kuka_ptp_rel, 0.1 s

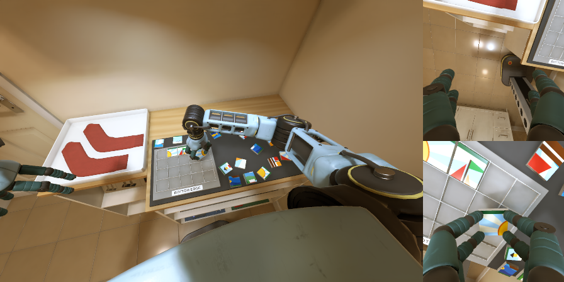R joints 55 30 -71 97 -120 93 -49, 450 -95 72, 0 0 -100, 35 -94 0, 29, tips 19 -23 130, 19 22 130, -19 23 130, -19 -22 130. L joints 93 85 -79 126 -81 101 -48, 362 331 282, 0 0 -100, 0 -100 0, 112, tips 19 66 131, 19 -66 131, -19 -66 131, -19 66 131. Torso joints 763. Base. Camera 121 -26 632, 54 -21 -82, -37 -93 0

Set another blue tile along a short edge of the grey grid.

R: PTP_REL {A1 1.95, A2 -5.14, A3 -1.77, A4 -5.06, A5 0.58, A6 -0.76, A7 -8.02}
R: GRIP(14.1)
